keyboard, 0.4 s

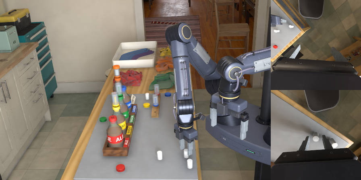R 152 916 1246, 0 100 0, 52 0 -86, 44. L 263 640 971, 0 100 0, 63 0 -78, 110. Base. Camera 1829, -4 43 90, 100 9 0

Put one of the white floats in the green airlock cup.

R> x25
